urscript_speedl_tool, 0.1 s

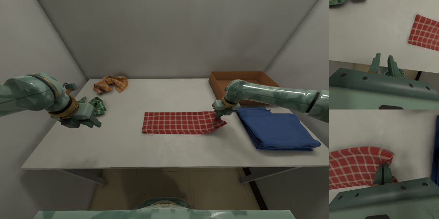R 303 496 383, -1 100 10, 100 1 1, 3. L -282 370 246, 9 98 20, 100 -9 -1, 22. Base. Head 0 49. Camera 554, 0 75 66, 100 0 0

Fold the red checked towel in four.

speedl(in_tool([-0.002, 0.051, 0.015, 0.00, 0.00, 0.00]), a=5) # right
rq_move(251) # right
speedl(in_tool([0.000, 0.000, 0.000, 0.00, 0.00, 0.00]), a=5) # left
rq_move(204) # left
set_base([0.000, 0.000, 0.00])
set_head([0.00, 0.00])
